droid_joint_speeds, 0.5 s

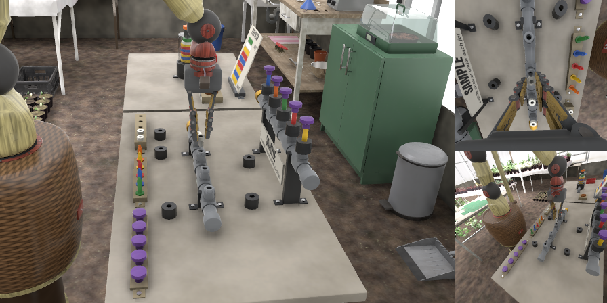R joints -12 7 31 102 0 40 -83, 513 107 141, -1 0 -100, -100 -10 1, 20. Torso joints 246. Camera 505 -1079 697, 6 89 -46, 100 -5 4

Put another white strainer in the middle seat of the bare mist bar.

[0.01, 0.01, 0.01, 0.00, 0.00, -0.01, -0.01, 0.87, 0.000]
